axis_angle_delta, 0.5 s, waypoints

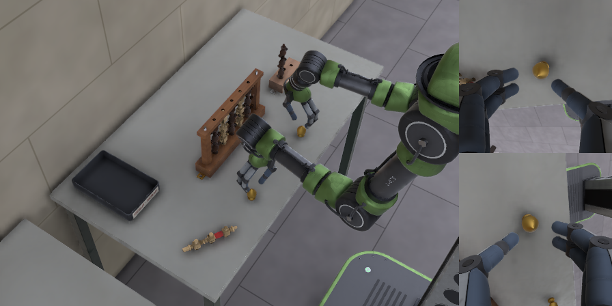R 520 -150 74, -26 3 -96, -96 13 26, 43, tips 0 -31 145, 12 30 146, -12 30 146. L 513 149 75, 11 25 -96, -40 -88 -27, 43, tips 0 30 146, 12 -30 146, -12 -30 147. Base. Camera 9 1022 1481, 35 -52 -78, -83 -56 0

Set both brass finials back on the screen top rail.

right position: -0.1 -0.1 -4.5; gripper: 4.2; thumb: 0.0 0.1 0.1; index: 0.0 -0.1 0.1; middle: 0.0 0.0 0.1
left position: 0.1 0.2 -4.4; rotation: -0.30 -0.90 -0.32 0.1; gripper: 4.1; thumb: 0.0 0.0 0.0; index: 0.0 0.3 0.0; middle: 0.0 0.0 0.0
base: 0.0 0.0 0.0
